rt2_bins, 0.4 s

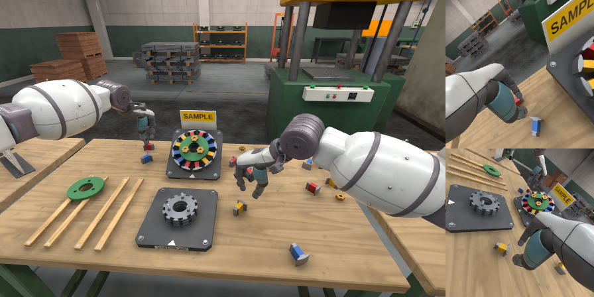R 718 -44 74, 0 0 -100, 64 77 0, 14, tips 21 34 153, 23 82 155, 8 55 93. L 993 377 88, -2 -1 -100, -99 11 1, 13, tips 22 -32 152, 24 -77 154, 9 -54 92. Base. Head 4 32. Camera 238 6 519, 85 6 -53, 7 -100 0

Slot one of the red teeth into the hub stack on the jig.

0 128 128 128 128 128 128 227 128 128 128 128 128 128 128 128 128 153 144 108 130 128 161 232 127 134 131 127 116 131 127 128 131 128 128 128 128 128
